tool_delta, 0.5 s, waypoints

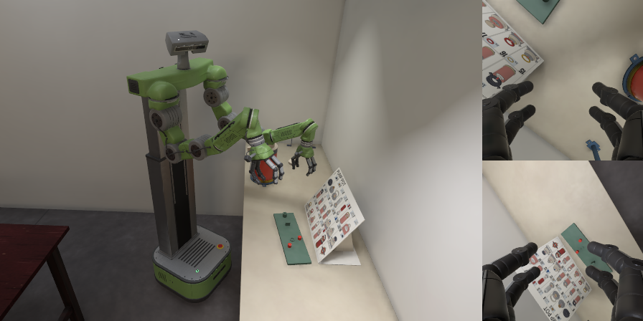R 125 661 1024, 34 92 -22, -74 40 54, 64, tips 19 -40 146, 18 40 146, -18 40 146, -18 -40 146. L 359 877 1463, -1 100 0, -70 0 72, 76, tips 19 46 147, 18 -46 146, -18 -46 147, -18 46 147. Base. Camera 1086, 1 49 87, 100 -2 0

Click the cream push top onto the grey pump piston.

R495502496500500500501t500500500i500500500m500500500r500499500 L496504500500500500499t500500500i500499500m500500500r500499500 B463585529
